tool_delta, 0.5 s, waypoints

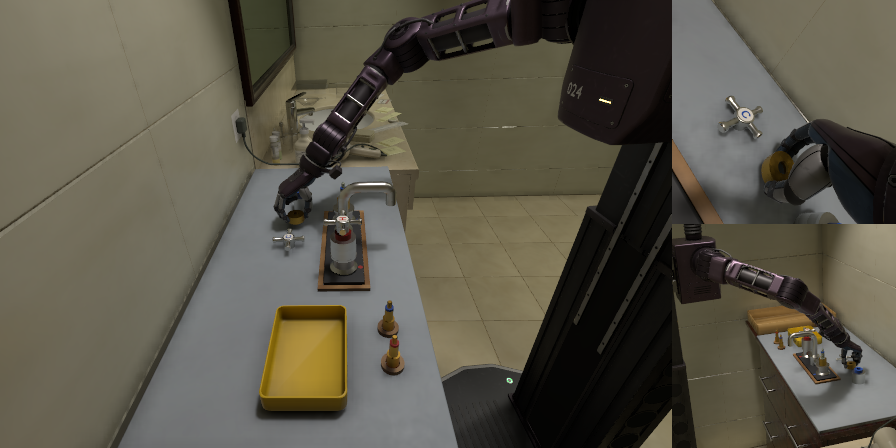R -112 458 753, 1 100 1, -97 1 -25, 33, tips 13 16 105, 20 61 105, 5 62 105, -8 36 47, -18 35 42. Base. Camera 1321, -2 54 84, 100 3 0

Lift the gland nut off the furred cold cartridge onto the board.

R498503518499499501485t500509498i500496499m500495499r500499501l500500500 B500500500
